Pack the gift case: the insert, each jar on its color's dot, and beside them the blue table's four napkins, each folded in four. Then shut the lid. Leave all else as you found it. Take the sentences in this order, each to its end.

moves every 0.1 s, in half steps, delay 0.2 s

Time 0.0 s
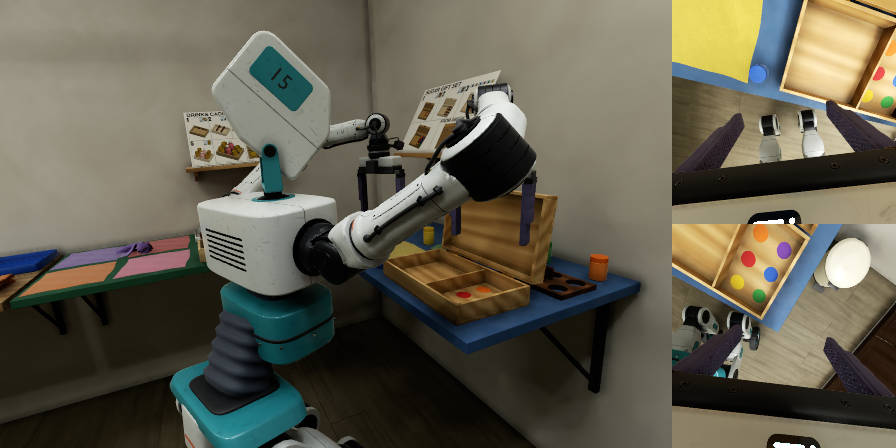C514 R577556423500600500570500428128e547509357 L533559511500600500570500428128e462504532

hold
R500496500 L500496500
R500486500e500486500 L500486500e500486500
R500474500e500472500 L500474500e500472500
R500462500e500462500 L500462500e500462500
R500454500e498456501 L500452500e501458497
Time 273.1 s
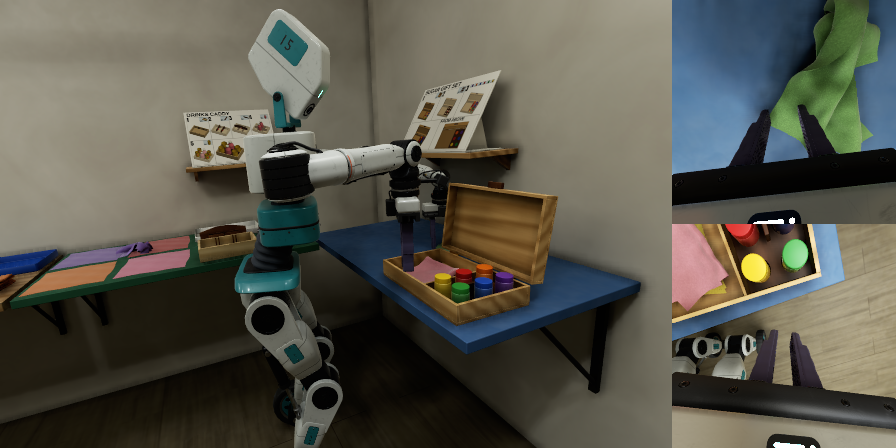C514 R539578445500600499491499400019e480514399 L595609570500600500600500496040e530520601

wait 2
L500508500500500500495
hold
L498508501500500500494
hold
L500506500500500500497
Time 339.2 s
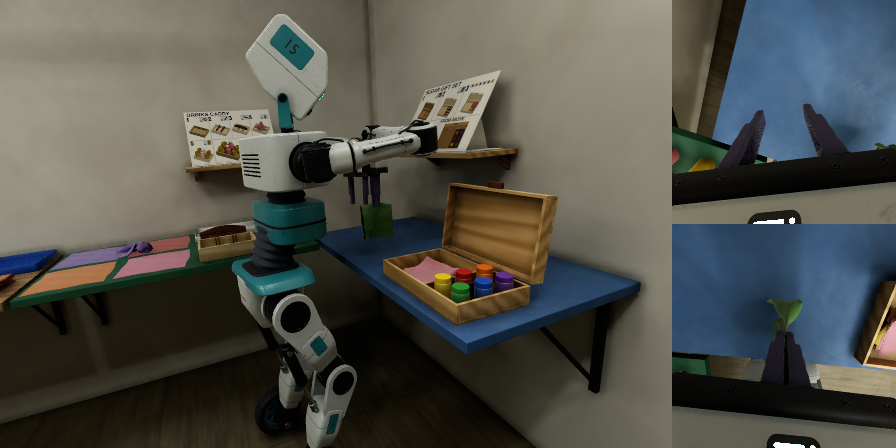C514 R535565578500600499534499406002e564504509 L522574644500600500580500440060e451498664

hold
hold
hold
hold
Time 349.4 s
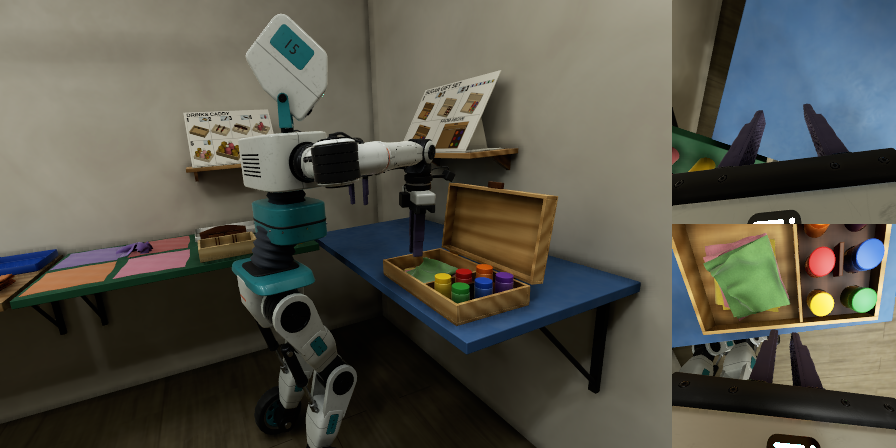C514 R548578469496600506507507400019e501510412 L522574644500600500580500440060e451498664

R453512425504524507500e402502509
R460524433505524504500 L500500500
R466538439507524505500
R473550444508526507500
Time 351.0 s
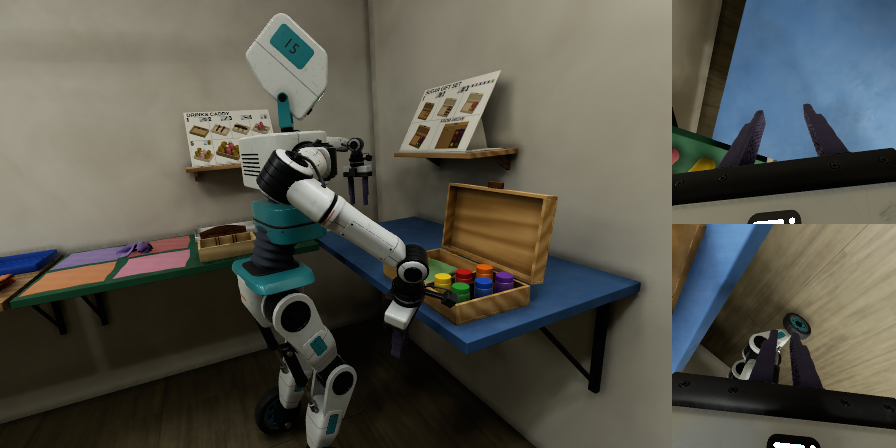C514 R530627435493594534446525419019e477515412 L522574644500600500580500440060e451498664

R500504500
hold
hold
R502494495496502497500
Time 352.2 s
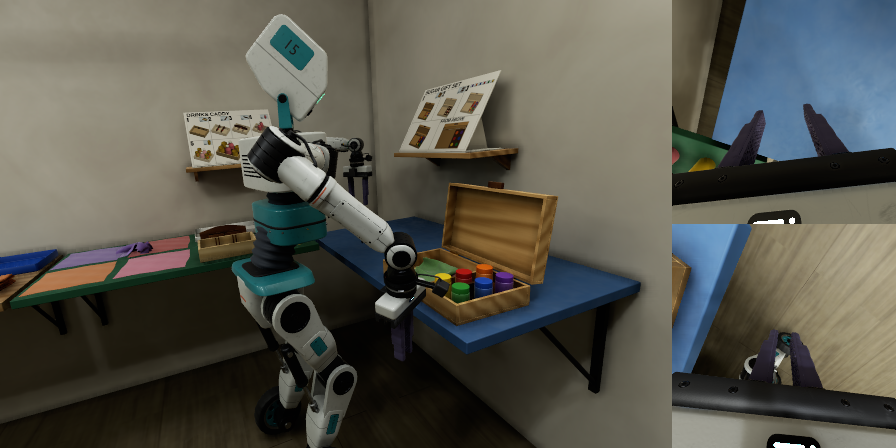C514 R532621424504599515432514428019e474505414 L522574644500600500580500440060e451499664

R503456452475522493500e532416524
R502456451475522493500e528426525
R502456451475522491500e506448522
R504454450475522491500e490464519
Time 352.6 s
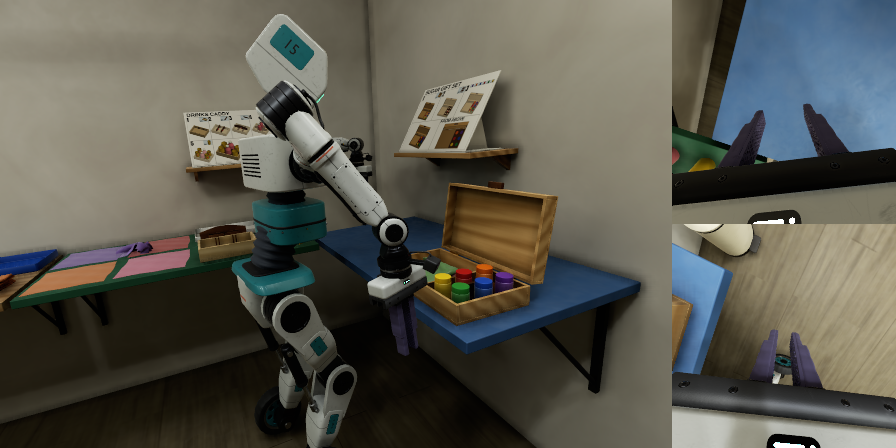C514 R533611413511599495422506438019e479486418 L522574644500600500580500440060e451498664

R501454449475524491500e489470518
R499456450475524491500e485480513
R500458447475524491500e487486510
R499460445476524495500e500484509
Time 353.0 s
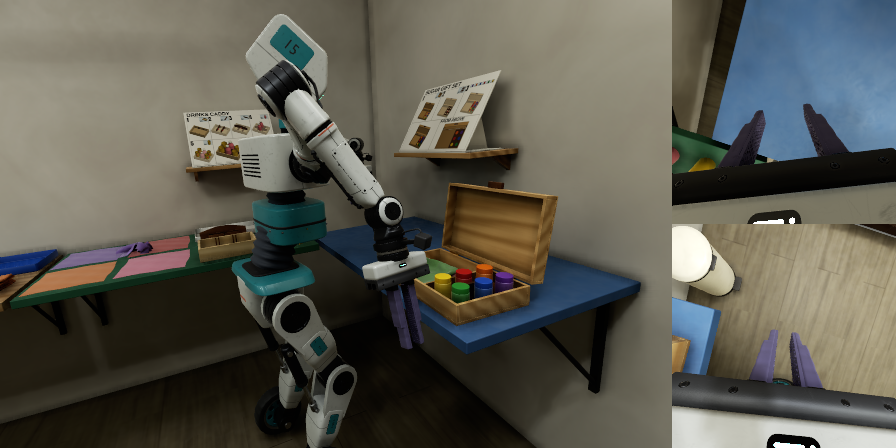C514 R533601403515595474412501452019e479476422 L522574644500600500580500440060e451498664

R497460446478526498500
R496460447478526498500
R494460444477526499500
R494462444477526499500
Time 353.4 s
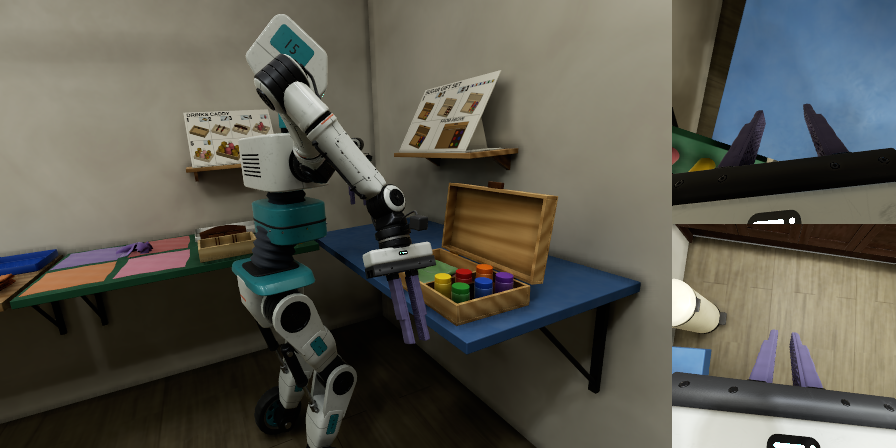C514 R533592391511589456405497469019e479473424 L522574644500600500580500440060e451498664

R495462446477526499500
R495462446477526499500
R494460444478526498500
R493462447478526498500
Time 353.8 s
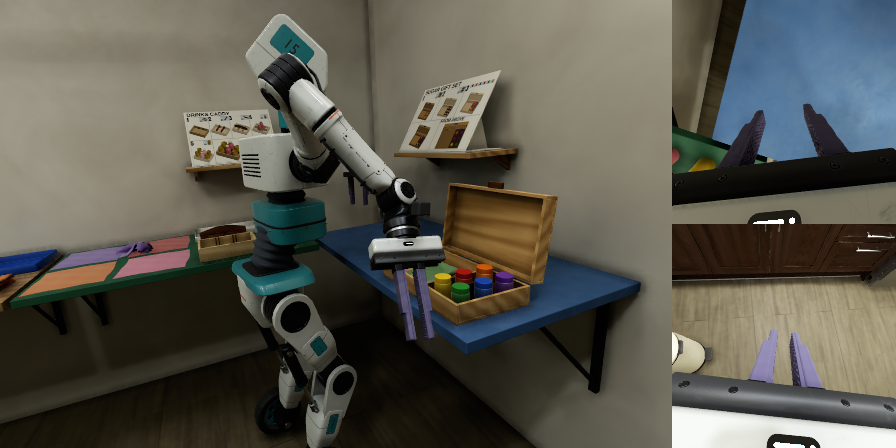C514 R531583379502580440401494490019e481473424 L522574644500600500580500440060e451498664

R493462447477526499500e521510493
R493460447477526499500
R492460449477526499500
R493466456478522498500
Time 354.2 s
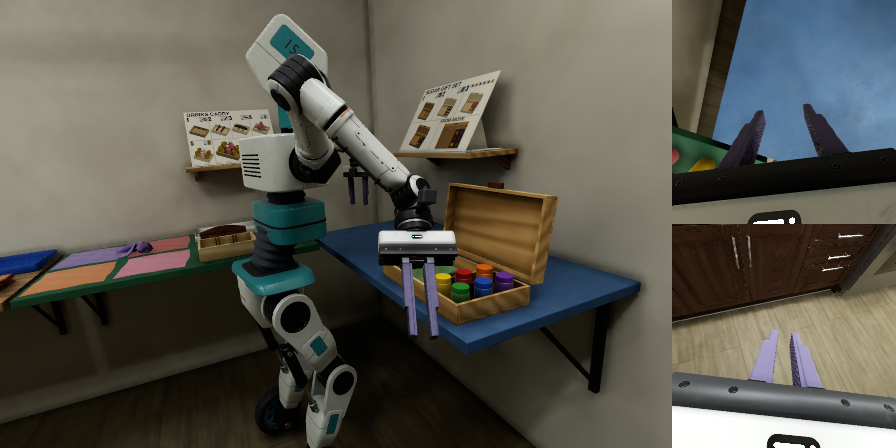C514 R530575367489569428401495510019e485474423 L522574644500600500580500440060e450498664

R496472464483518498500
R496478472488514500500
R496484481491510500500
R499492489
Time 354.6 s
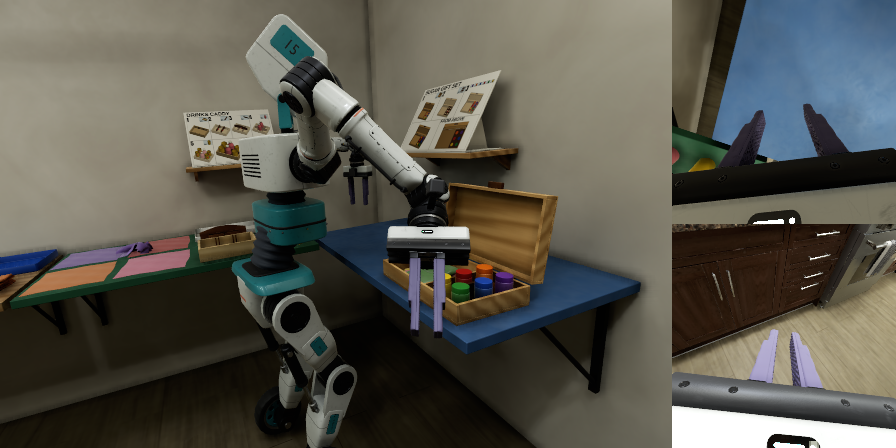C514 R529568358478558422404499527019e491476422 L522574644500600500580500440060e450498664

hold
hold
hold
R492502502500504500500
R485502506500510500500
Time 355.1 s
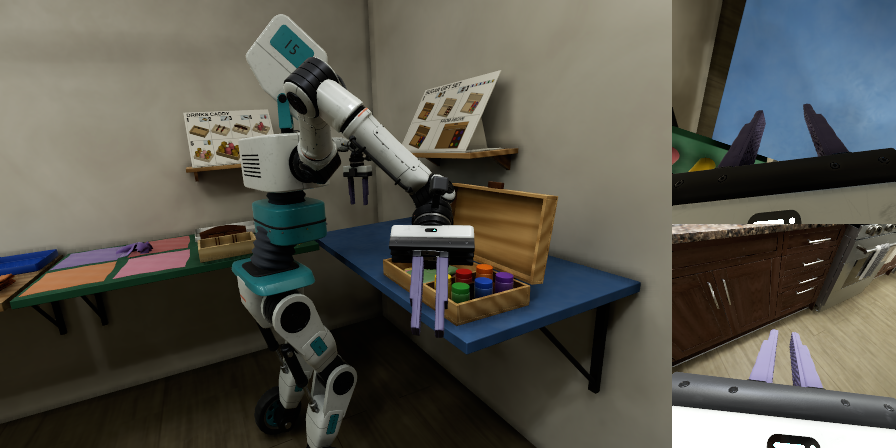C514 R528566356475556421405500530019e493476422 L522574644500600500580500440060e450498664

R479504507500516500500
R474504510500520500500
R464506513500528500500e505512493
R460508518500532500500e508516491
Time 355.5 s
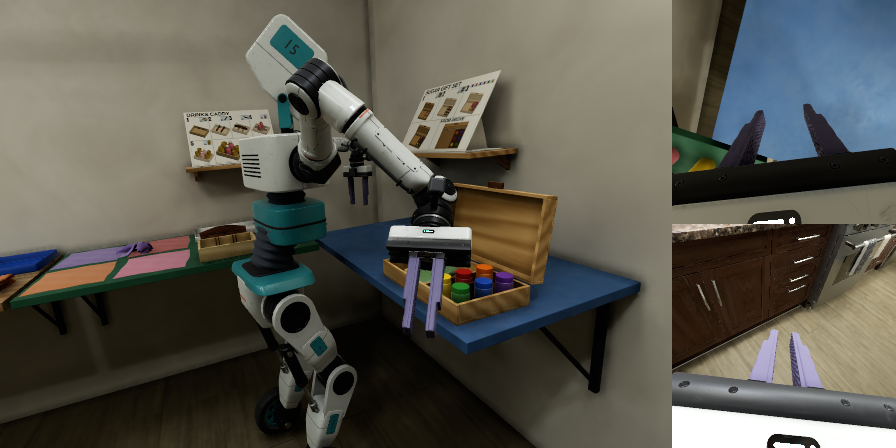C514 R525567357468556424408500538019e493477421 L522574644500600500580500440060e450498664

R460508518500534500500e509514492
R457506517500534500500
R458506519500534500500
R459506521500534500500
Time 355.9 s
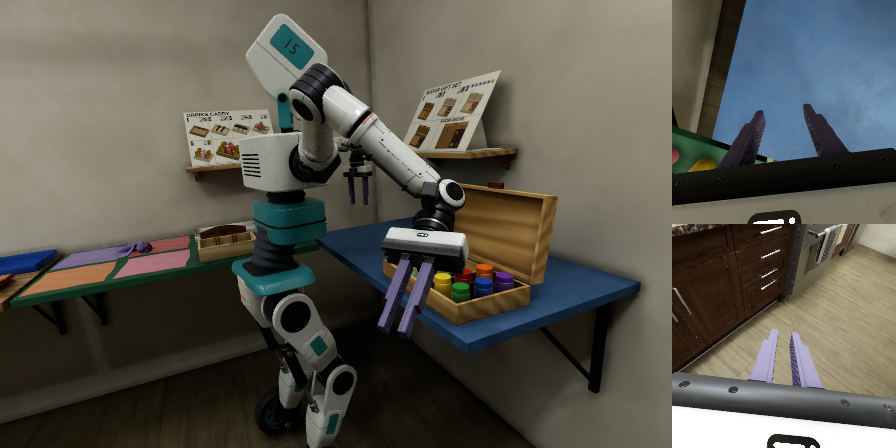C514 R516568361451556433419500559019e495479420 L522574644500600500580500440060e451498664

R458508524500532500500
R460508527500532500500
R461506529500534500500
R463506532500534500500e499514494
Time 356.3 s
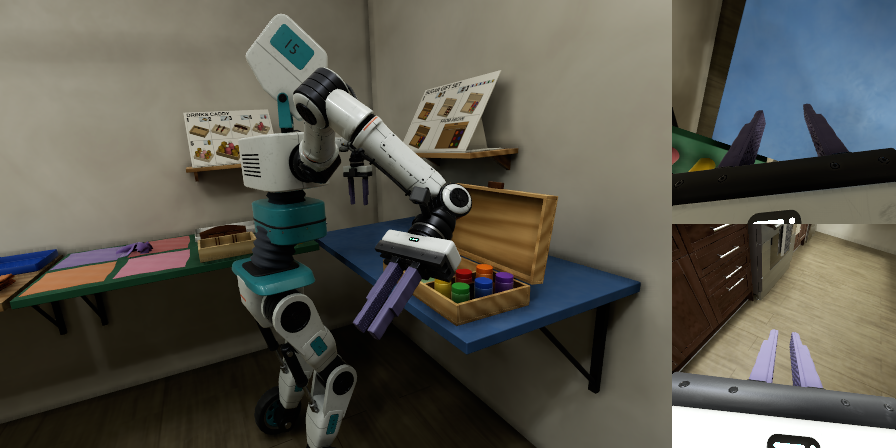C514 R507570365436556447436500577019e497481419 L522574644500600500580500440060e451498664

R465508536500532500500e494514494
R464508538502532499500
R464506538502534499500
R464506538500534500500
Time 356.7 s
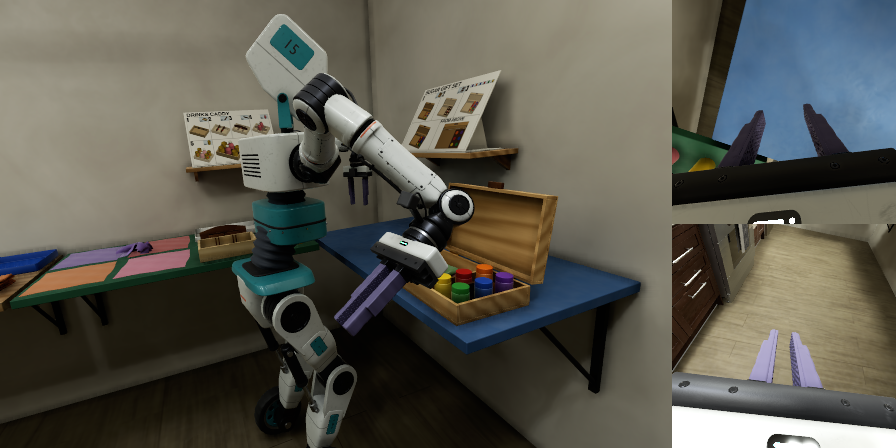C514 R499572373425557465458500591019e497484418 L522574644500600500580500440060e451498664

R467508539500534500500
R469506538502534499500
R473504534502528499500
R477504529500524500500e486506496
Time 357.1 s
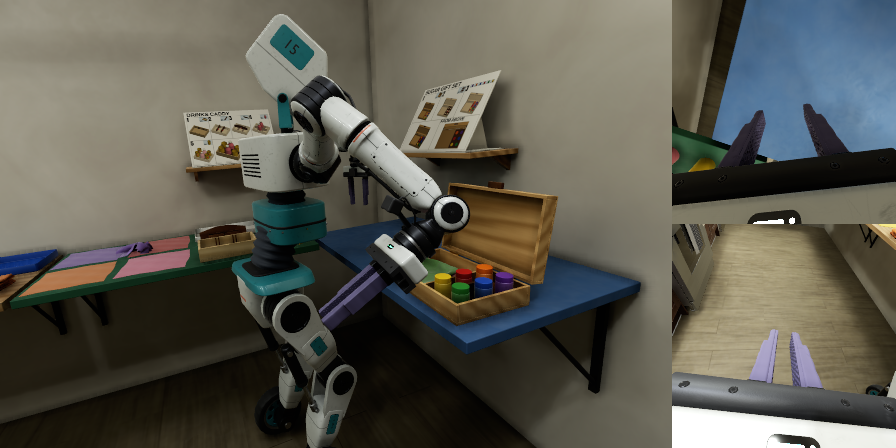C514 R491573381419557485482500598019e496485417 L522574644500600500580500440060e450498664

R482504521500518500500
R487502514500512500500
R495502507500506500500
hold
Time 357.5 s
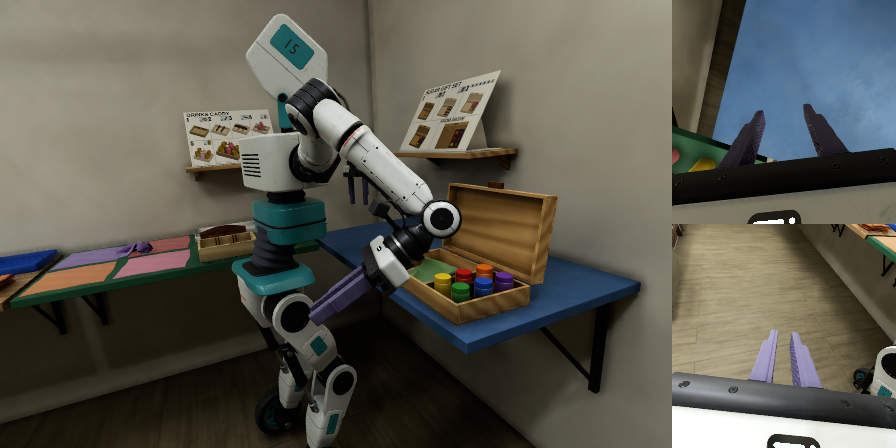C514 R486574387418557499498500600019e493486417 L522574644500600500580500440060e451498664

R500500500
hold
R498498501500500500503 L500498500
R496496500 L499492503498496501500
R491492500500502500508 L498484505497492502500
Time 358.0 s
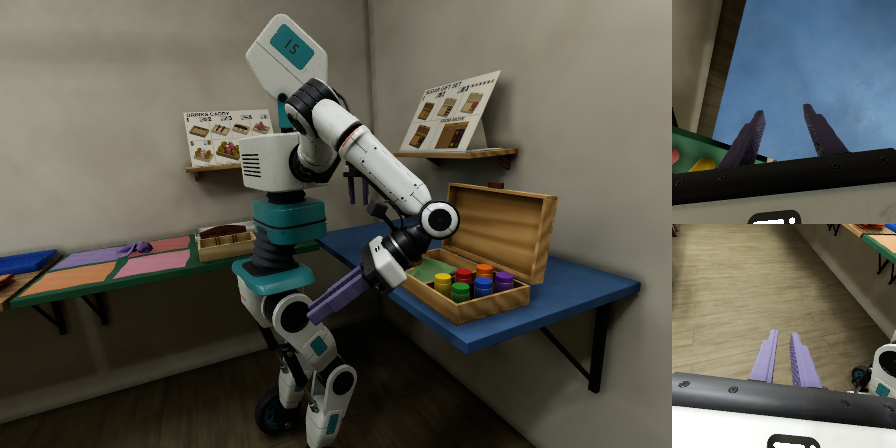C514 R486574388418557500500500600019e493486417 L522574644500600500580500440060e451498664

R487486501500504500500e497484506 L497474511494486501500
R480482502500504500507e502474512 L496464514490480503500
R474476503500504500500e493472513 L495454519489476504500
R472472504500506500508e484476512 L496448521486472503500
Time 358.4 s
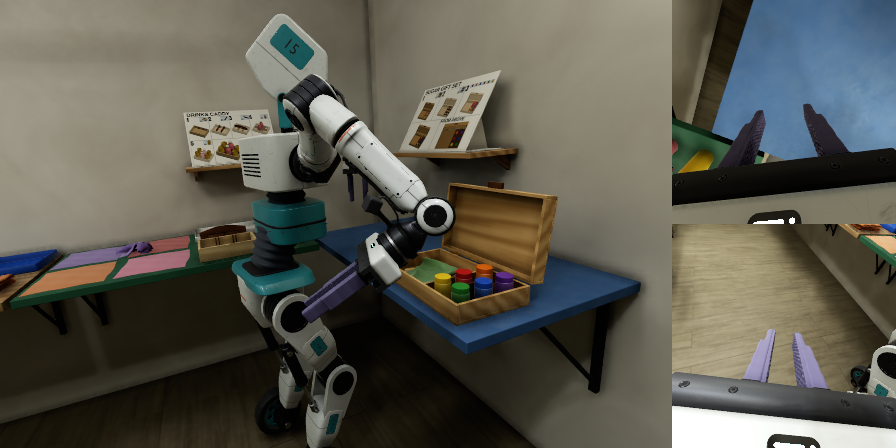C514 R484572388418557502502500600034e492484418 L522570646499600496584499446060e450497664

R470472503500506500500e489472513 L494444522484470504500
R468472504501506502507e498468517 L495444524485470506500
R469470506501506502500e495470516 L497444523485470506500
R470470503501506502507e496472518 L497444520486470503500
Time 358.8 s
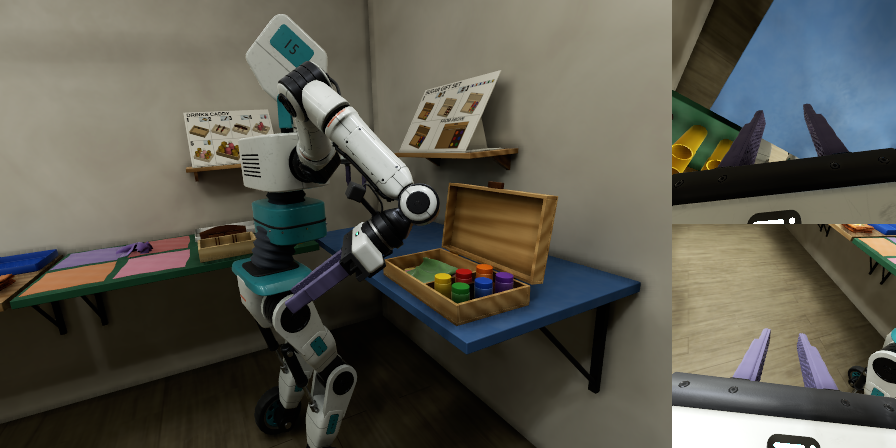C514 R477566388418557505506500600049e490478421 L521558650498599485594497466060e447495664

R470472503500506500500e505470520 L497444520486470503500
R470472503500506500507e507468521 L498446522485470506500
R470470503500506500500e501474518 L502448520485470506500
R470470503501506502508e501476518 L505450518486470503500
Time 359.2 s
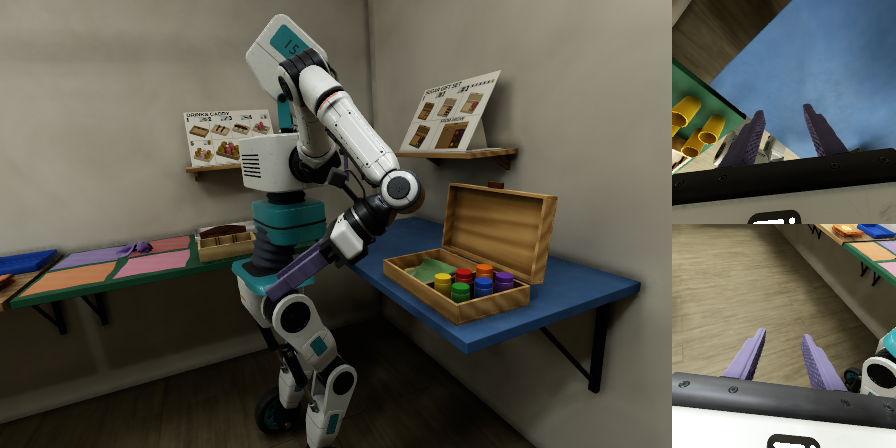C514 R470559389418557509510500599063e490471425 L520546655499596473599498489060e447493663

R470472503501506502500e508476518 L511452515485472497500
R470470503498506501507e514474522 L515456514484472493500
R471470505498506501500e516476521 L520460514485472490500
R471472505501506502507e518480520 L522460511485472490500
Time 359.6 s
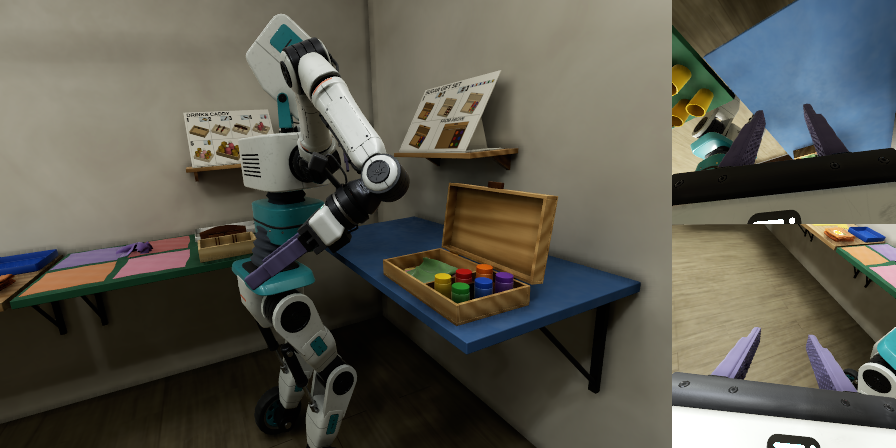C514 R464553390418556513515499599078e490465429 L522535659506592462599498511060e448490662

R470472503500506500500e518482520 L525460509485472490500
R471470502500506500507e518482520 L527462508483472491500
R470470503501506502500e519484517 L526462510482472489500
R470472503501506502507e520486514 L526462510484472488500
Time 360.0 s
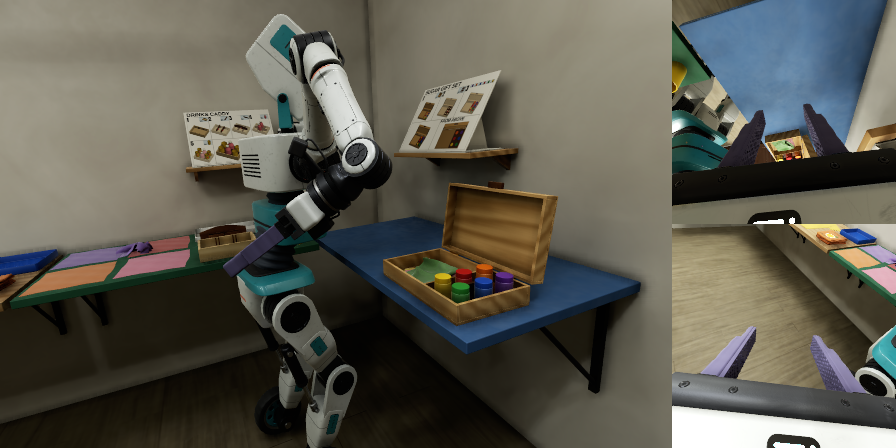C514 R457547391419556516519500598092e494460434 L527526661522587455594494533060e447490662

R470472503500506500500e520488514 L525460511485472490500
R470470503500506500507e520490514 L525460511483472491500
R470470503500504500500e519492513 L527460512482472489500
R470470503501504502508e519494510 L527460512484472488500
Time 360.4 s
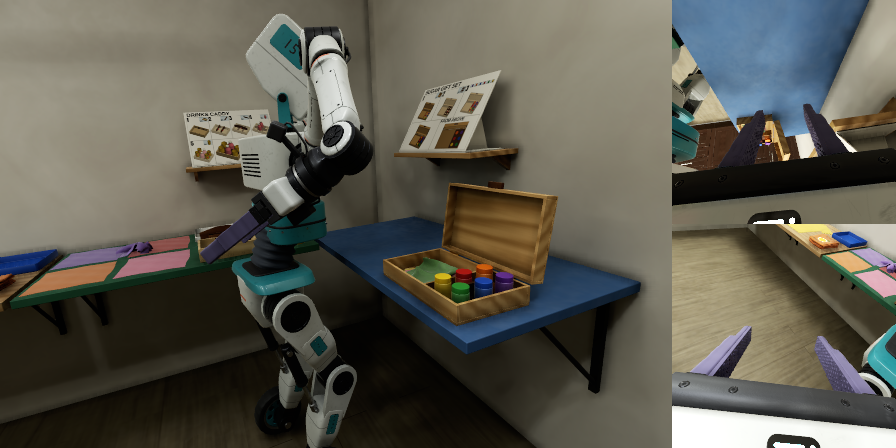C514 R450540392419556520524499597106e498457437 L532517663538578451584492553060e445489663

R470472503499506503500e520498507 L526460513485472490500
R470472503498506501507e519500505 L524460514485472490500
R472472504500506500500e519500505 L526460513482472489500
R472472504501506502505e517502502 L524460514482472489500
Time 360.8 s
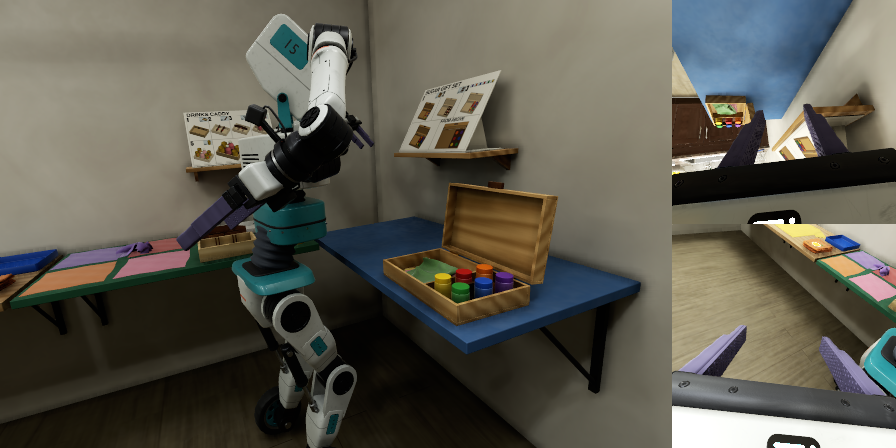C514 R444534392420555523528500596121e502456439 L538508666554569452571494571060e441490664

R474476503501504502500e519504501 L521466513486474492500
R478478501500504500500e519506501 L518470508489480492500
R485484502e516506500 L514478508492484493500
R489488501e511504499 L510486506495490496500
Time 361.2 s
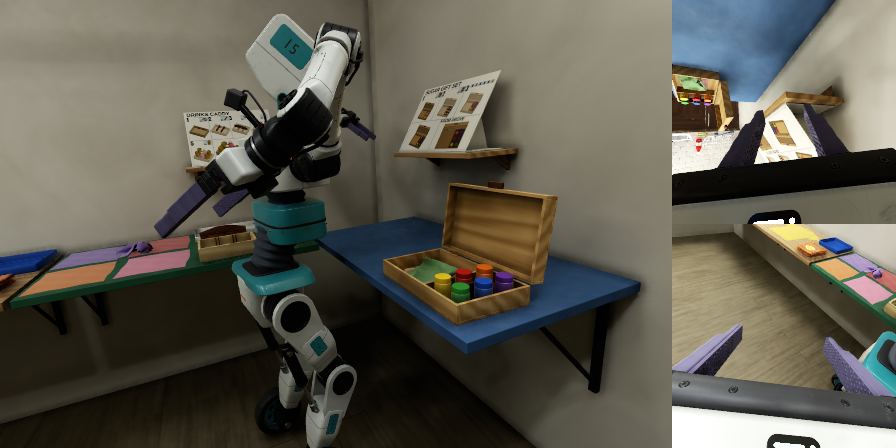C514 R438528393421555527532500595126e506456440 L543500669568560457555498584060e437490664

L505492504
L501498502499498498500
R500500500500502500500
L500502500500500500500
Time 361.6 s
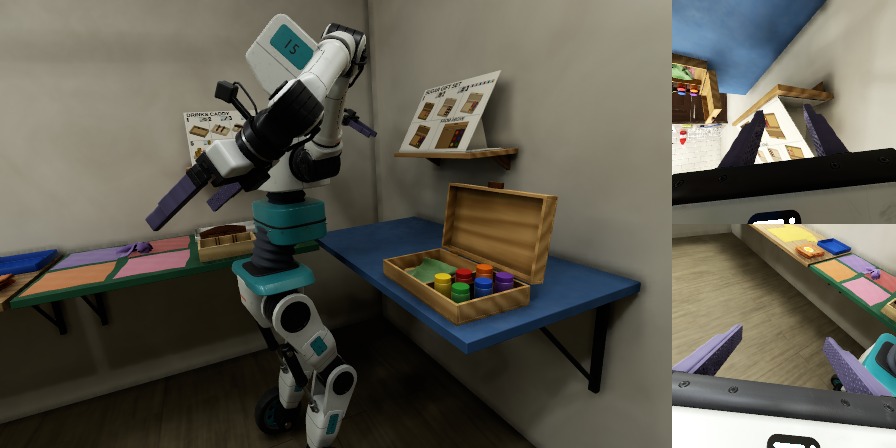C514 R436526393421555527532500595126e508457440 L545498670572556459550500587060e436490665

L500500500
hold
hold
R501504502
R508514509506500499500
